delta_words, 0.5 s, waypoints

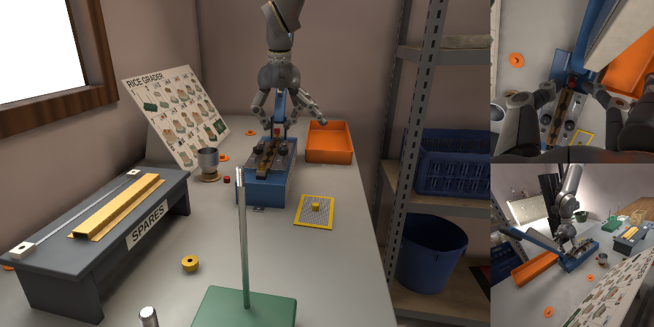R 84 234 846, -1 98 21, 100 0 2, 34, tips 0 -30 176, 30 124 157, 0 28 178, -30 125 157. Base. Camera 356, -2 39 92, 100 4 0

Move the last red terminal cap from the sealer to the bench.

R down 14 tipaway 0 close 17t500509500i500500500m500491500r500500500 B500500500
